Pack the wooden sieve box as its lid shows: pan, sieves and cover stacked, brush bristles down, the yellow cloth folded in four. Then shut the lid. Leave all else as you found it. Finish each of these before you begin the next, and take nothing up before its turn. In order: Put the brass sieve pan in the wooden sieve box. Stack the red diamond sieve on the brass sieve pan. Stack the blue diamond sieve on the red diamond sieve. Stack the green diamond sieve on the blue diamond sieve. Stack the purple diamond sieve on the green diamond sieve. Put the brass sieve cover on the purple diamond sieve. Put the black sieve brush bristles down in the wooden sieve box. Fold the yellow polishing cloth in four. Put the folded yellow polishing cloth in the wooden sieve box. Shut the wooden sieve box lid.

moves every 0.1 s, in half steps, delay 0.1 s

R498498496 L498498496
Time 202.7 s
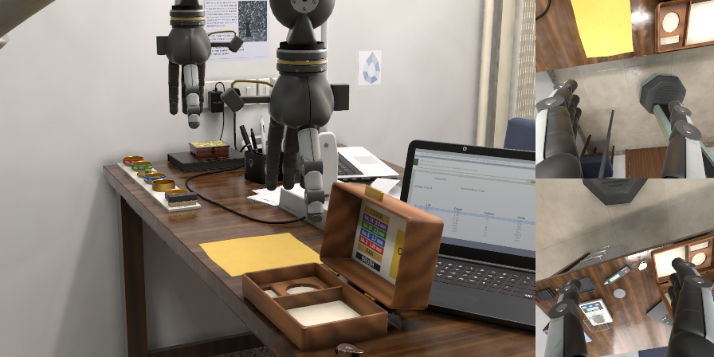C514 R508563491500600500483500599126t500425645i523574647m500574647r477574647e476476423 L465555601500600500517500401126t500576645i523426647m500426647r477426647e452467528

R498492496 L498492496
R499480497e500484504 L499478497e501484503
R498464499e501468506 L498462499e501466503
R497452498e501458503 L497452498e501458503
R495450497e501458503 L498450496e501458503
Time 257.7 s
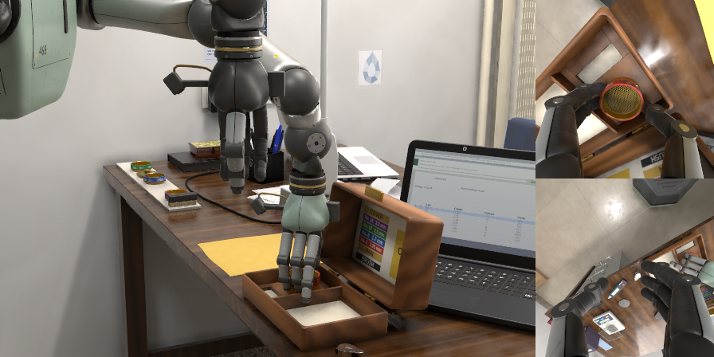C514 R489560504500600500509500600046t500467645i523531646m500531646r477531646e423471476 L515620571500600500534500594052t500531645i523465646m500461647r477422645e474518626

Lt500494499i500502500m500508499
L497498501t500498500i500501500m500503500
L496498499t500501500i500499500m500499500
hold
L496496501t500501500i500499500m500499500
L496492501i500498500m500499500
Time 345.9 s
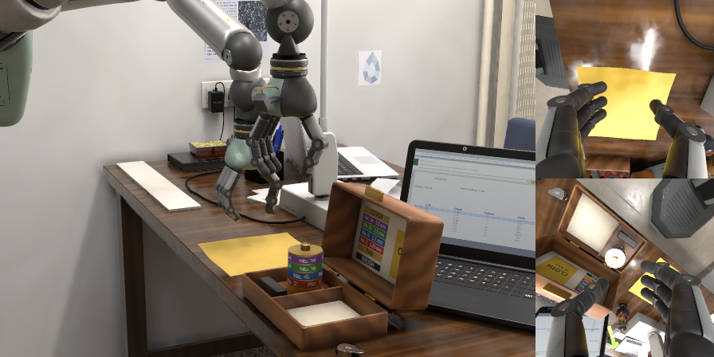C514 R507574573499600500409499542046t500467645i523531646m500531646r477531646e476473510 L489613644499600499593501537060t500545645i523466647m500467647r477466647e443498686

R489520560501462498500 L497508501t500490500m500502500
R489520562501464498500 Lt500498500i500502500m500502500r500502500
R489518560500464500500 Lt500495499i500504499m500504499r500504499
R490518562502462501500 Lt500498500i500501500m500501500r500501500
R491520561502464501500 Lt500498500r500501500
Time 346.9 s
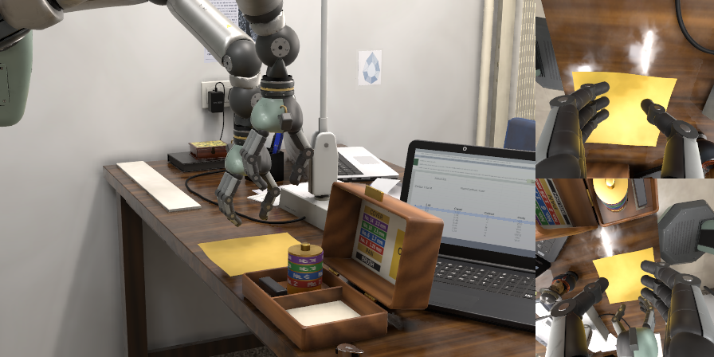C514 R503587604500600499404499473046t500467645i523531646m500531646r477531646e481477541 L489615645499600500593501536046t500533645i523469647m500470646r477469647e443500685

R494572536500486500500
R495590526e514576537
R497596514501498498500e515582524
R497580501e510566512
R496554499e506550506
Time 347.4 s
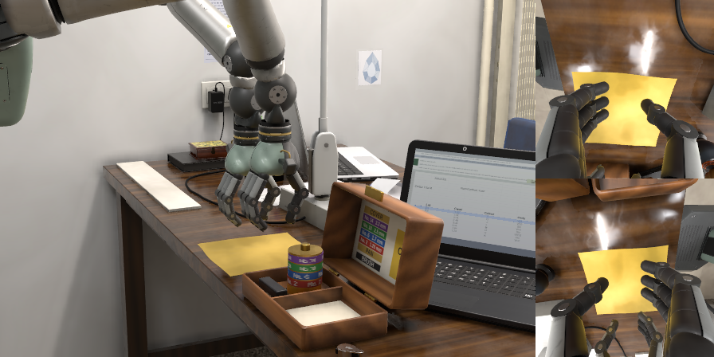C514 R502609611499600499407499464046t500467645i523531646m500531646r477531646e483493552 L490615645499600500593501536046t500533645i523469647m500469646r477469647e443500685

R497528497e504530499
hold
R500496500
hold
hold
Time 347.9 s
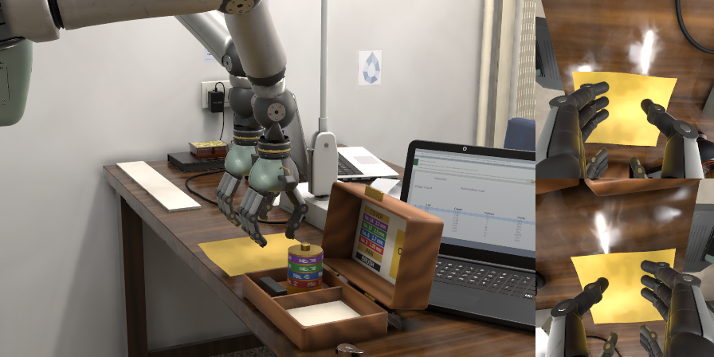C514 R502615611500600500407500464046t500467645i523531646m500531646r477531646e484499553 L489615645499600500593501536046t500533645i523469647m500469646r477469647e443500685

hold
R498498499
L499498497
hold
R498498499
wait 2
R498518499 L496520499500502500500
R497538497 L494540498
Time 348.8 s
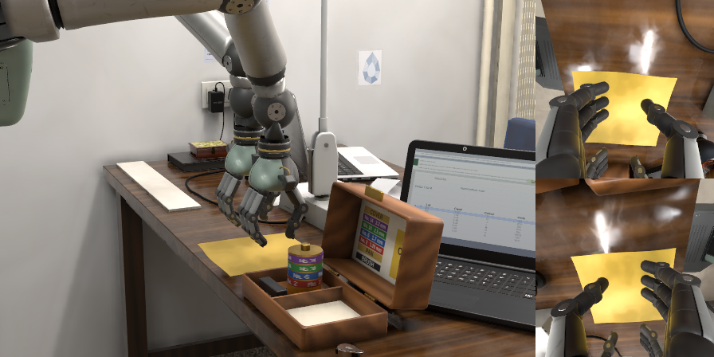C514 R502615611500600500407500464046t500467645i523531646m500531646r477531646e484499553 L490615645499600500593501536046t500533645i523469647m500469646r477469647e444500685

R498544495 L496546499
R499538497 L498538499500502500500
R499532497 L496532499
R496524499 L496524499
R498512499
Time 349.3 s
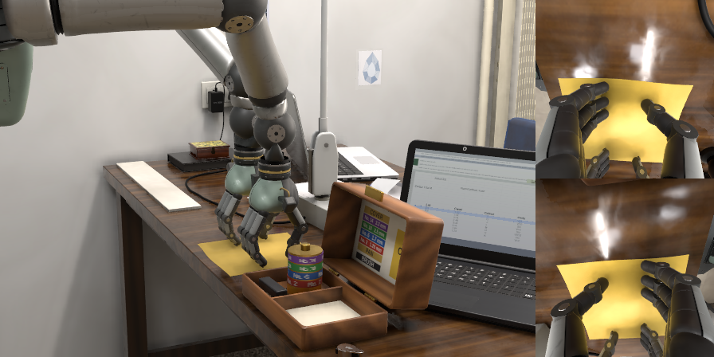C514 R502625611499600499407499464046t500467645i523531646m500531646r477531646e484507555 L489626644499600500594501535046t500533645i523469647m500469646r477469647e445508683

L496512501
hold
Ri500500501
Rt500500501r500500501
Rm500500501 L496508499
R498506499t500501501i500499501m500499501r500499501 L496506499t500499501i500501501m500501501r500501501
Rt500504500i500495500m500495500r500495500 Lt500496500i500504500m500504500r500504500
Rt500505500 Li500505500m500505500r500505500
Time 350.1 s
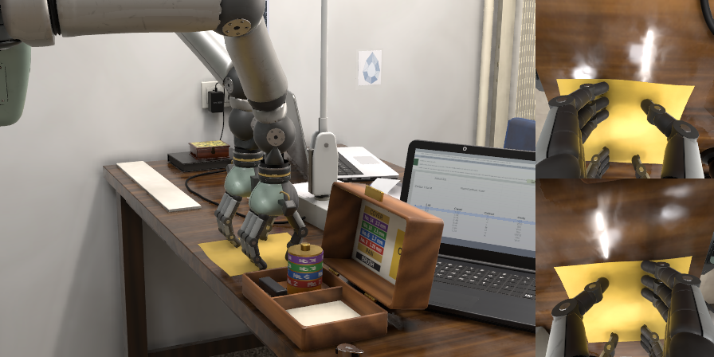C514 R502626611500600499407499464046t500468645i523531647m500531647r477531647e484508555 L489626644499600500594501535046t500533645i523469646m500469646r477469646e445508683

Rt500506500i500495500m500494500r500494500 Lt500495500i500505500m500505500r500505500
Ri500495500m500495500r500495500 L497506501t500495500i500505500m500505500r500505500
Rt500505500i500495500m500495500r500495500 Li500505500m500505500r500505500
Rt500505500i500495500m500495500r500495500 Lt500495500i500505500m500505500r500505500
Rt500505500i500495500m500495500r500495500 Li500504500m500504500r500505500
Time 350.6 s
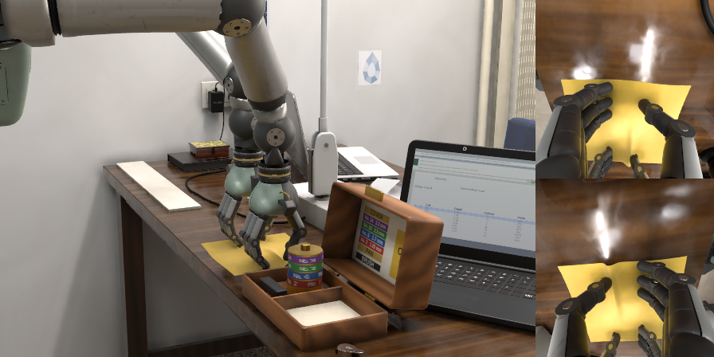C514 R502626611500600500407500464033t500473645i523525646m500524647r477524647e484507555 L489626644500600500594501535034t500528645i523476646m500476646r477476646e445508683

Rt500505500i500496500m500495500r500495500 Lt500496500i500504500m500504500r500504500
Rt500505500i500496500m500495500r500495500 Lt500496500i500504500m500504500r500504500
Rt500505500i500496500m500495500r500495500 Lt500496500i500504500m500504500r500504500
Rt500505500i500496500m500495500r500495500 Lt500496500i500504500m500504500r500504500
Rt500505500i500496500m500495500r500496500 Lt500496500i500504500m500504500r500504500
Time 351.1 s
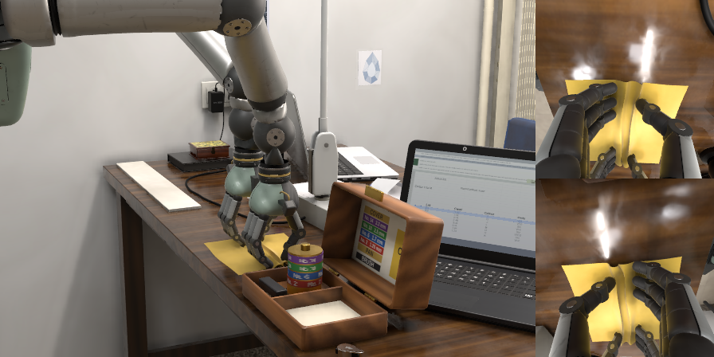C514 R502626611500600500407500464021t500479645i523519646m500517646r477517646e484507555 L489626644500600500594500535024t500524644i523482646m500482646r477482646e445508683

R496506499499500502500t500505500i500496500m500496500r500496500 Lt500496500i500504500m500504500r500504500
Ri500496500m500496500r500496500 Li500504500m500504500r500504500
Rt500504500m500496500r500496500 Lt500497501i500504501m500504501r500504501
Rt500504500i500496500m500496500r500496500 Lt500497501i500504501m500504501r500504501
Rt500504500m500496500r500496500 Lt500496500i500504500m500504500r500504500
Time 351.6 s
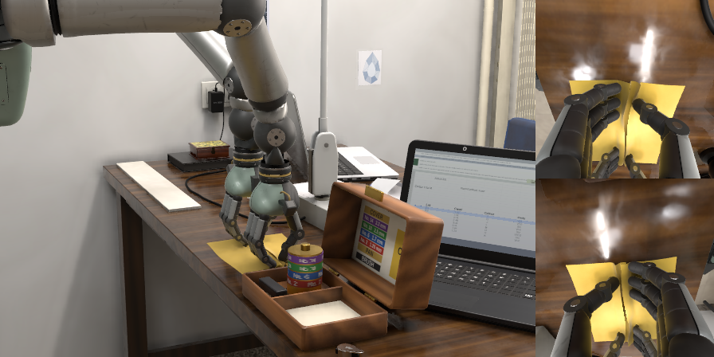C514 R503626611500600500407500464011t500484645i523514646m500512646r477512646e484508555 L489626644500600500594500535016t500520644i523486646m500487646r477487646e445508683

Rt500504500i500496500m500496500r500496500 Lt500495500i500505500m500505500r500505500
Rm500496500r500496500 Lt500495500i500505500m500505500r500505500
Rt500499500i500496500m500495500r500496500 Li500504500m500505500r500505500
Ri500496501m500499500r500495500 Lt500496500i500505500m500505500r500505500
Rr500495500 Lt500496500i500505500m500505500r500505500
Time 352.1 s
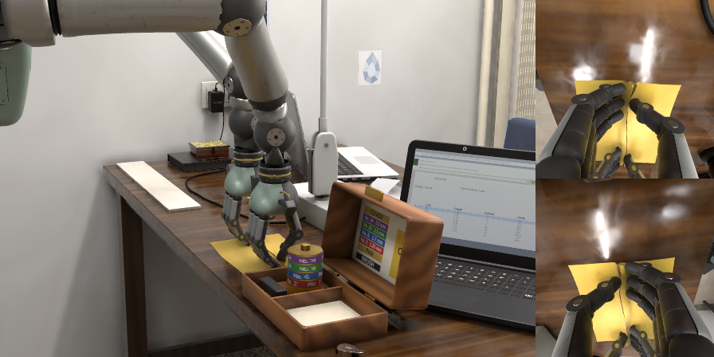C514 R502626611500600500407500464006t500486645i523509646m500510647r477507646e484508555 L489626644500600500594501535004t500515645i523493646m500493647r477493647e445508683

Ri500496500r500495500 Lt500496500m500505500r500505500
Ri500495500m500501500r500496500 Lt500498500i500504500
Ri500495500r500497500 Lt500496499i500501499m500503499r500502499
Rt500499500i500495500 Lt500491497i500503498m500505498r500503498
Rt500503499i500500499m500498499r500498499 Lt500488495i500504498m500507497r500505497
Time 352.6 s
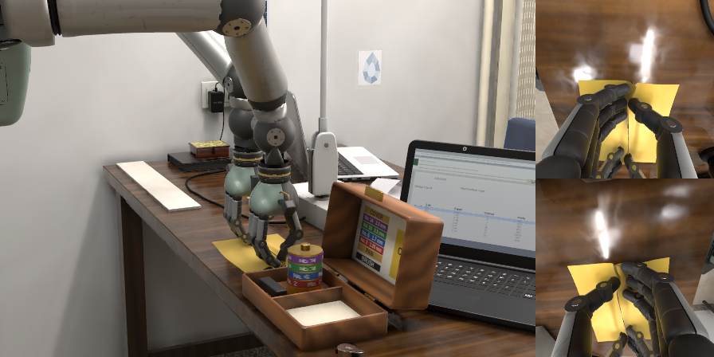C514 R502626611500600500407500464007t500485645i523503646m500509647r477502647e484508555 L489625644500600500594501535000t500514645i523498646m500496647r477499647e445508683

Rt500507497i500499498m500495498r500496498 Lr500504498
Rt500511496i500498498m500494498r500495497
hold
Rr500496498
hold
R497506497
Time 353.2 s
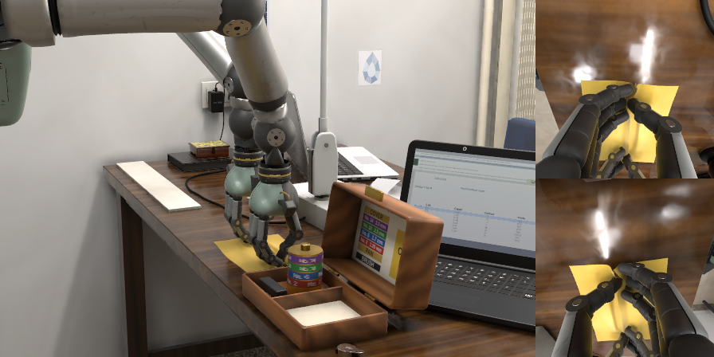C514 R502626611499600500407499464003t500488643i523500645m500508646r477499645e484508555 L489626644499600500594501535000t500513645i523502644m500496647r477501645e445508683

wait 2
R499490497 L496492501
R501474498e503490492 L497476501
R505460504m500495499e504492489 L504460506
R509452505i500499500 L508452507
R514448509r500498499 L513448511
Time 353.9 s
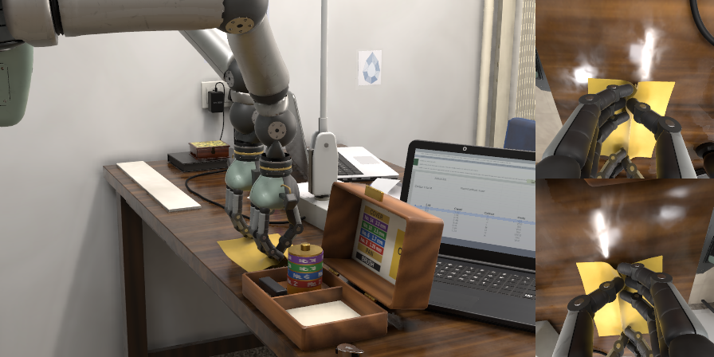C514 R503622612499600500407499464000t500490643i523500644m500508646r477498645e485506553 L490621645499600500594501535000t500511644i523502644m500495647r477502645e444505685

R518446515i500499500 L519446517
R521444518t500505498m500494498r500498500 L523446519
R522446516i500499500 L521446518
R521450514 L518450515e498470495
R514462509r500498499 L513460511e501478492
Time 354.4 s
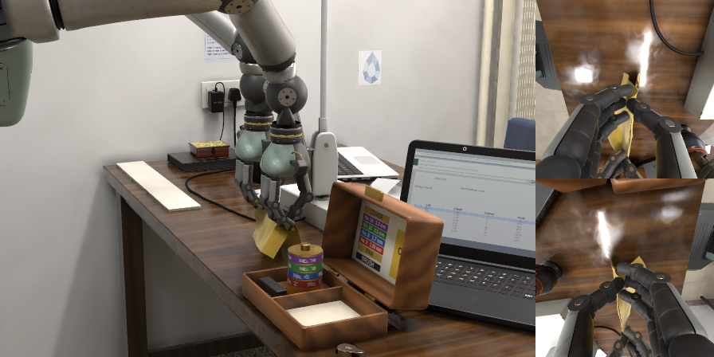C514 R508607616499600500407499464000t500491643i523499644m500507647r477497645e484498555 L495607649499600499594501535000t500511644i523502644m500495647r477502645e443497686

R507476505t500506498 L508476507e503490492
Ri500499500 L501492503e501496496
Le501500496
hold
Rm500493497
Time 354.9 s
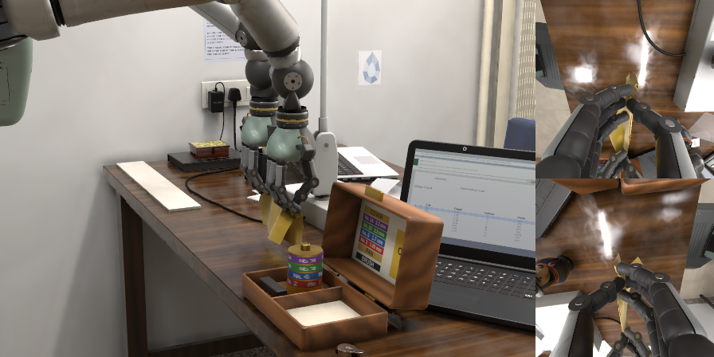C514 R510602617499600500407499464000t500491643i523498645m500508647r477496645e483496556 L497602651499600499594501535000t500511644i523502644m500495647r477502645e442493686

hold
hold
hold
hold
hold
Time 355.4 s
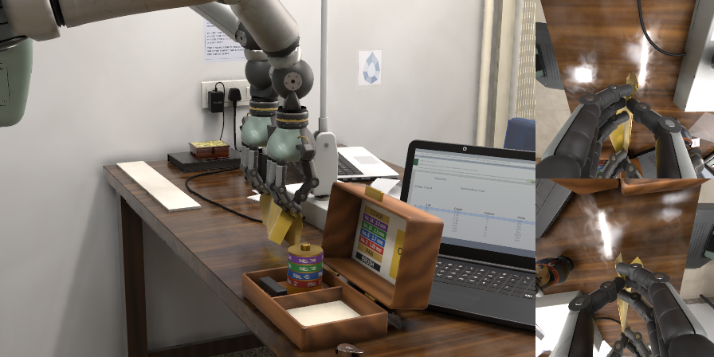C514 R510602617499600500407499464000t500491643i523497644m500508647r477496645e483496556 L497602651499600499594501535000t500511644i523502644m500495647r477502645e442493686

hold
hold
hold
hold
hold
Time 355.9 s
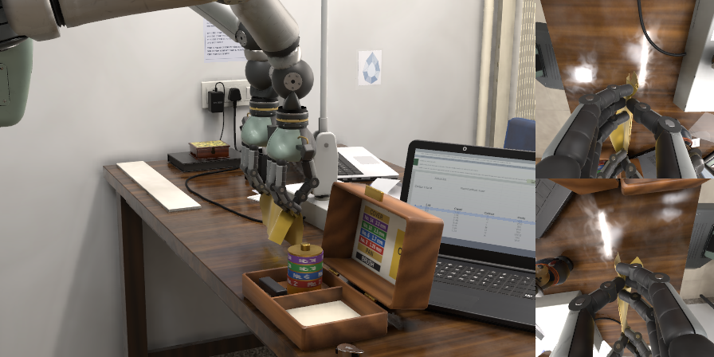C514 R510602617499600500407499464000t500491643i523497644m500508647r477496645e483496556 L497602651499600499594501535000t500511644i523502644m500495647r477502645e442493686

hold
R498500499503500492500 L498500499503500492500
R498500499505500485500 L498500499505500485500
R499498497510500478500 L496498499509500476500
R497498497512502472500 L496498499512498472500
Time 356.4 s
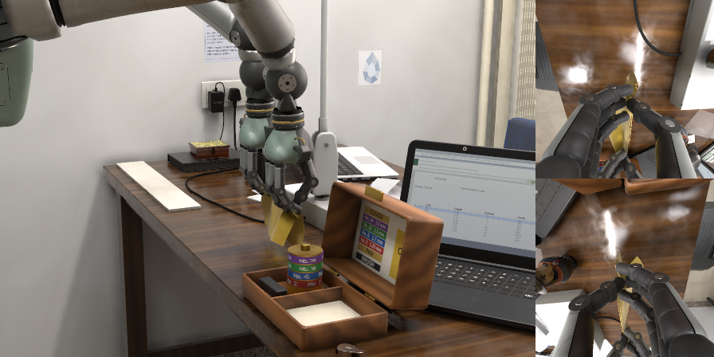C514 R511602617509600503407509464000t500491643i523497644m500508647r477496645e484495552 L498602651509600503593490535000t500511644i523502644m500495647r477502645e440492688

R496500499513502469500 L496500499513498469500
R496500499514500467500 L497502497511500468500
R498500499511500468500 L498502499511500468500
R498500499511500470500 L498500499511500470500
R496502499510500478500 L496500499508500477500
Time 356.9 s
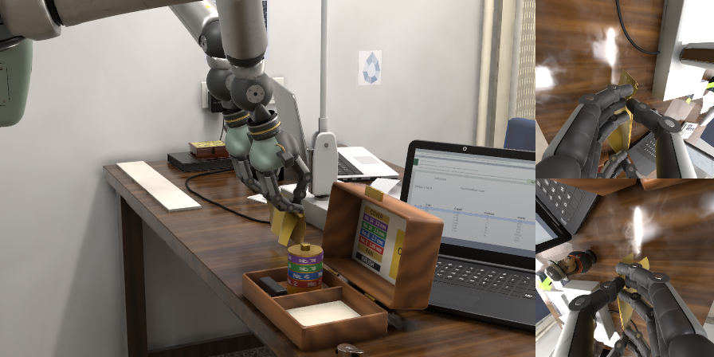C514 R511603618537592514414540467000t500491643i523497644m500508647r477496644e485494547 L498602651537592514586460533000t500511644i523502644m500495647r477502645e439491691

R496502499507500486500 L496500499505500485500e501514504
R499500497503500491500 L499500497503500491500
hold
hold
hold
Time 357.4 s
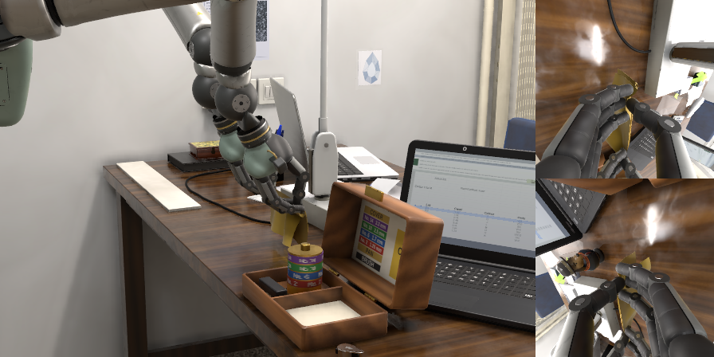C514 R511603618544588517418547468000t500491643i523497644m500508647r477496644e485494546 L498603651544588516582453532000t500511644i523502644m500495647r477502645e439493691

hold
hold
R498498499
hold
hold
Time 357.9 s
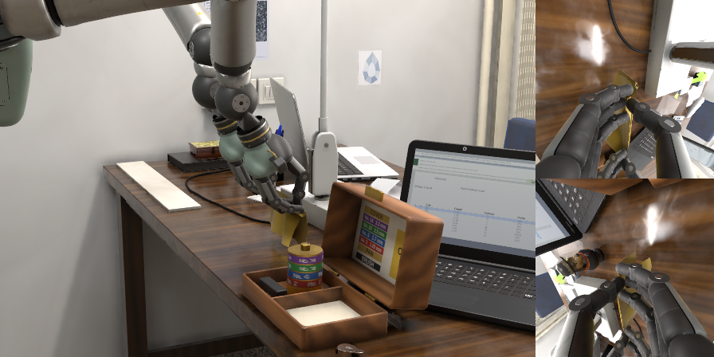C514 R511603618544588517418547468000t500491643i523497644m500508647r477496644e485494546 L498603651544588516582453532000t500511644i523502644m500495647r477502645e439493691

hold
R483502494 L483502494
R467506486e500500500 L466506488
R459510483 L459510485
R461510484 L459510485
R459516483502500501500 L459516483
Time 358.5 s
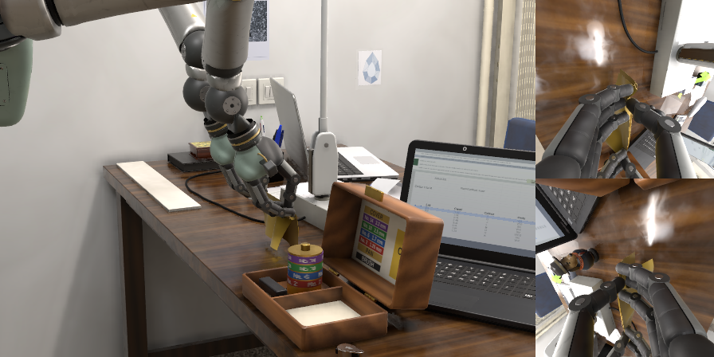C514 R505605615544588517418547468000t500491643i523497644m500508647r477496644e485495546 L492604649544588516582453532000t500511644i523502644m500495647r477502645e439494691

R461520484503500499500 L461520484499502497500
R463526485505498498500 L461526484499502496500
R465526485505498498500 L462528487498502495500e502536507
R463530485505498498500 L464530487498502495500e497550516
R464532487505498498500 L466530488498502495500e498546512
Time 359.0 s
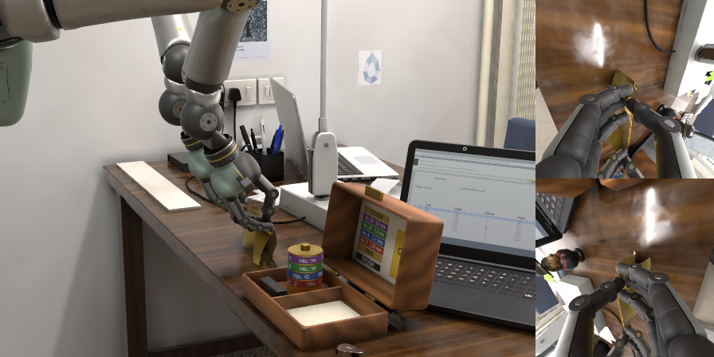C514 R496611612545587520419549469000t500491643i523497644m500508647r477496644e486499545 L482610645546587515582451531000t500511644i523502644m500495647r477502645e440500691

R467534486505498498500e505540491 L466534488498502495500e500540506
R469532487505498498500e505550480 L468534489498502493500e494546506
R471532487505498498500e504550482 L471532487e491558514
R476526489r500499500e504542482 L474526489499502496500
R486514493503500499500t500501499i500505501m500497498r500505501e501526485 L485514495t500495498i500495501m500503498r500496501
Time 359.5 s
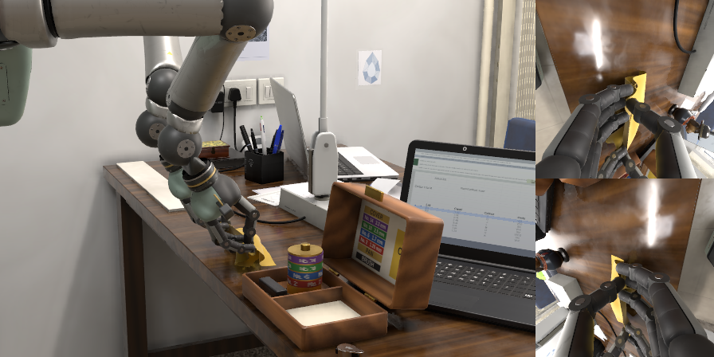C514 R487620608546585525420552469000t500491643i523497644m500508647r477496644e487509542 L474619642551585513580448531000t500511644i523502644m500495648r477502645e439513694

Rt500493501i500515502m500506499r500516502e499512491 Lt500504500i500485502m500493499r500486502
Rt500488502i500521502m500511500r500517501 Lt500510501i500482502m500486499r500479502
Rt500487502i500519501m500512500r500518501 Lt500512500i500482501m500485499
Rr500514501 L498498499t500509501i500488501m500489500r500488501
Rt500495501m500504500r500509501 Lm500495500
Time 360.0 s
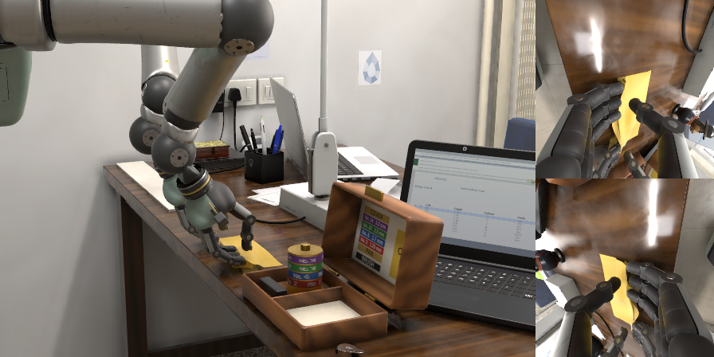C514 R486622608547585525421553470018t500482644i523517646m500518647r477513646e487513540 L473621641552585512579447530019t500519645i523484646m500483646r477484647e439515694

hold
R494498498 L494498498i500499500r500499500
R481494493 L482494491
R466490488 L469490487
R465484490498504506500 L467484490498500506500
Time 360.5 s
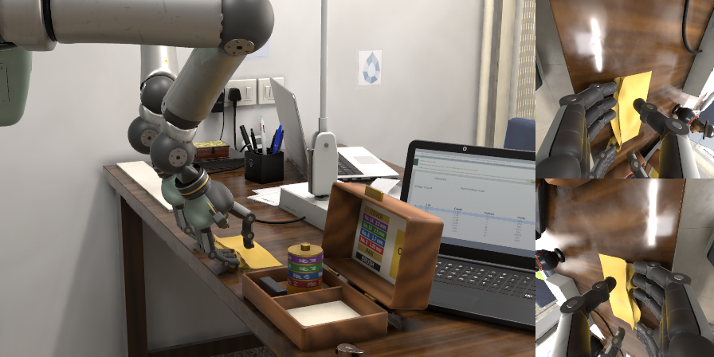C514 R483621607547585525421553470024t500478645i523520646m500520647r477520647e487513541 L470621640552585512579447530024t500522645i523480647m500480646r477480647e439516693

R477478494494508511500 L473478499498498512500
R493470502490514517500 L488470510497496520500
R504466506487518525500 L500464519496498530500
R509466512486520527500 L506460525494498534500
R509470512486522527500t500498500i500501500m500502500r500502500 L504458529494498534500
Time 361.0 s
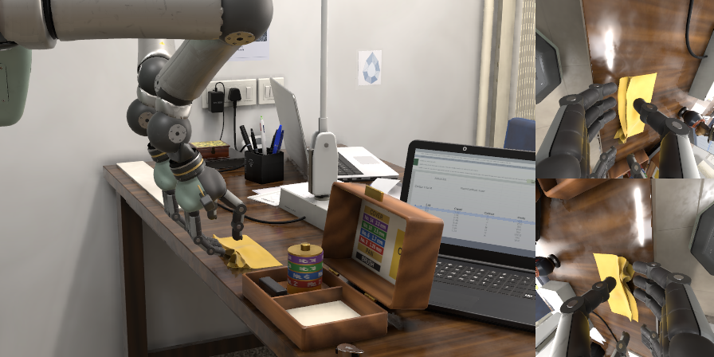C514 R480615606537591516412540475024t500478645i523520646m500520647r477520647e487509543 L466615642539592510586460532024t500522645i523480647m500480646r477480647e437509697

R505476515489524524500t500495500i500505500m500505500r500505500 L505456544494498530500
R505482515493528519500t500492500i500508500m500508500r500508500 L508452562493498525500
R503490514498532512500 L510450578493496521500
R502494513502534507500 L511452587493498519500e447468543
R502498513504536506500 L511456587494498517500e451472536
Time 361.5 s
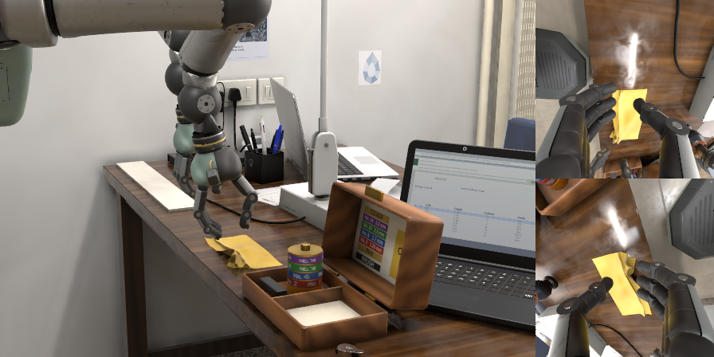C514 R482610610521598502402521496036t500473645i523526646m500526647r477526647e486506547 L468603656514599505592485536024t500522645i523480647m500480646r477480647e425499709

R503498514502536505500 L511456582494498517500e462476524
R501500515502536505500e495498526 L507466564495498513500
R500502517504536506500e493486525 L505474544497498509500e487490508
R501504515504536506500e495494520 L501488522
R502504513502534505500 L498496506
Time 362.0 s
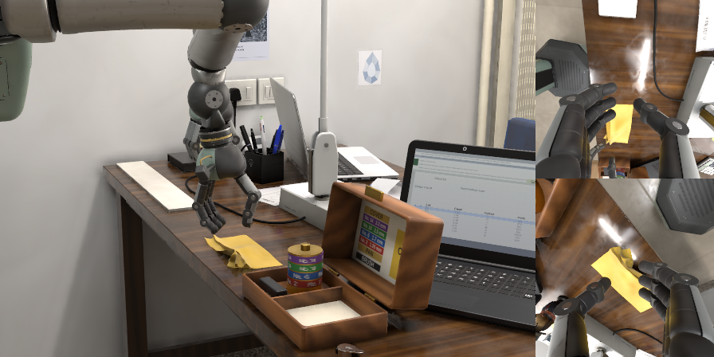C514 R482610615515599499406515530040t500470645i523528646m500528647r477528647e485505552 L470593676501600499593500538024t500522645i523480647m500480646r477480647e415492716

R503498516504534506500
R502502513504536506500
R503502516502536505500
R502504518502536505500e495504520
R500504517504536506500e496492518
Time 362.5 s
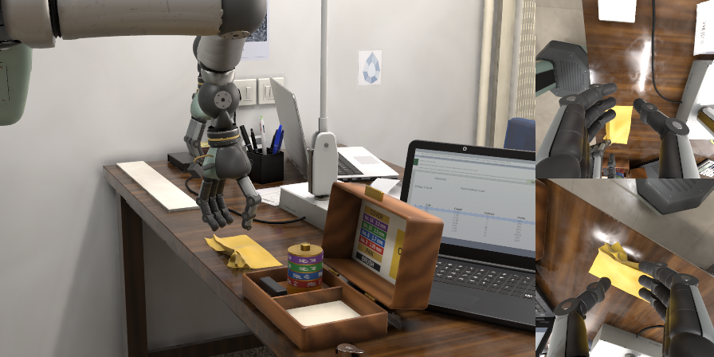C514 R483611619510599497420509560040t500470645i523528646m500528647r477528647e484509555 L470593677500600499592500538024t500522645i523480647m500480646r477480647e415493716

R501502515504536506500e495498513
R503500514504536506500
R503504514504536506500
R503502516504536506500
R501502515502532505500e496506516
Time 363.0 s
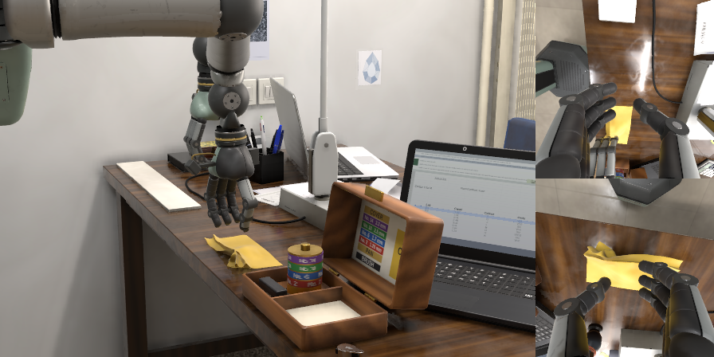C514 R484612624504600499445503584040t500470645i523528646m500528647r477528647e483510559 L470593677500600499592500538024t500522645i523480647m500480646r477480647e415493716

R500502513502526505500e497496516 L499498497
R499500508501518503500e496496511
R499498502502510501500e500496506
hold
hold
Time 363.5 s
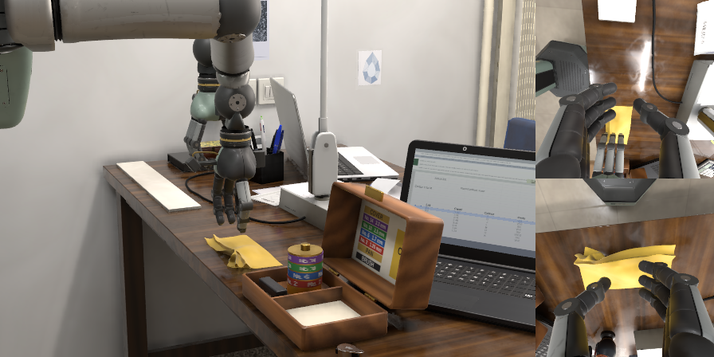C514 R484613627500600500464500593040t500470645i523528646m500528647r477528647e482510561 L470593677500600499592500538024t500522645i523480647m500480646r477480647e414493716

R497502497500500500500
R499498497t500502500i500499500m500498500r500498500 L499498496
R500498494500492500500t500505500i500496500m500495500r500495500 L498504487
R500500489500482500500 L499512474
R498500487500474500500t500505500i500496500m500495500r500495500 L499514468
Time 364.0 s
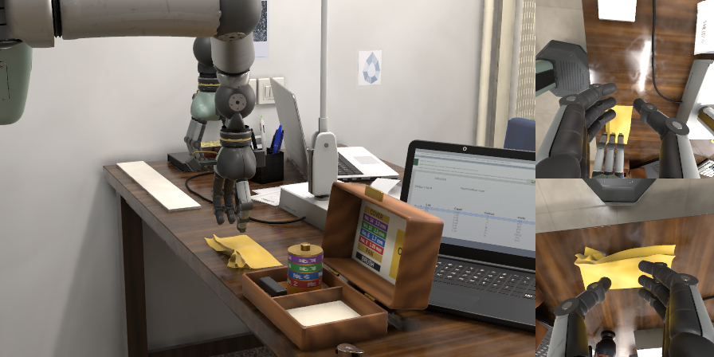C514 R484613627500600500462500593037t500472645i523527646m500527647r477526647e483510561 L470593676500600499592500538024t500522645i523480647m500480646r477480647e415493716

R500502483500470500500t500505500i500496500m500495500r500495500 L499514468
R500502481500466500500t500505500i500496500 L497514467
R500502483500464500500i500496500m500497500r500497500 L497514467
R499502485502464501500i500500501m500499500r500499500 L499514468
R500502483502464501500t500505498i500498499m500497499r500497499 L498514470
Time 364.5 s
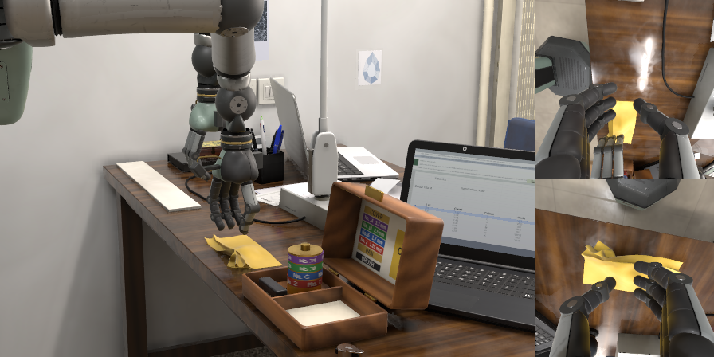C514 R485614623500600500437500578024t500479645i523521646m500520647r477520647e483508558 L470598667500600499592500538024t500522645i523480647m500480646r477480647e420495712

R500500481500464500500t500501500i500498500m500499500r500499500 L499514468
R500502483501466498500t500499500 L499514468
R500502483501466498500t500498501 L499514468
R500502483500466500500e502486494 L499514468
R498502482500464500500e499484497 L499514468
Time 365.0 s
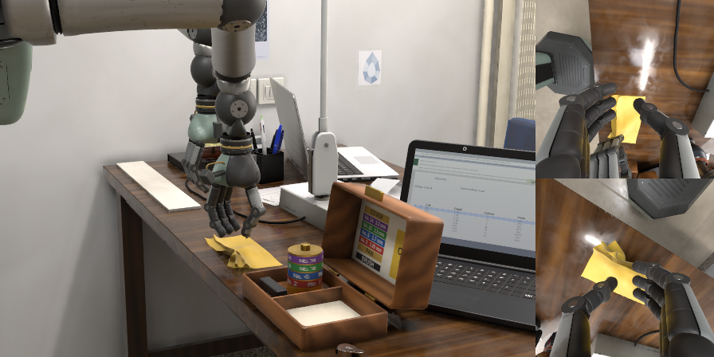C514 R485615619500600500414500550021t500480645i523519646m500519646r477519647e484504555 L470603658500600499592500538024t500522645i523480647m500480646r477480647e427499707

R500502483500464500500 L498514470e520508480
R499502480500466500500 L498514470
R502498484500466500500 L499512468
R499504480500464500500 L497518467
R500502483500466500500 L500516470
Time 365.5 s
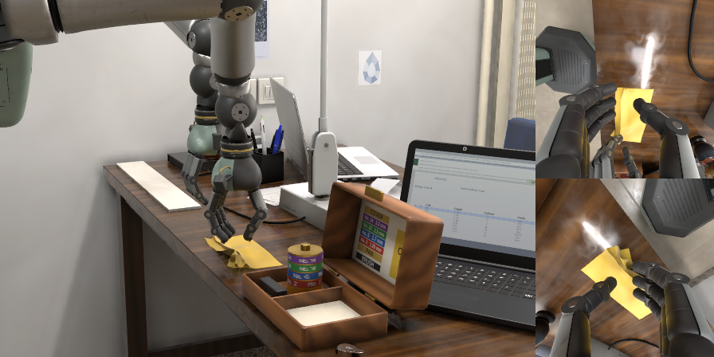C514 R485616615500600500403500522022t500479645i523519646m500519647r477519647e484502554 L470607651500600500592500538024t500522645i523480647m500480646r477480647e431501703

R500502483500466500500 L502518471
R500502483500464500500 L501520473
R500502483500464500500 L501522475
R499502485500466500500 L502524477
R499502485500466500500 L501526479499500502500
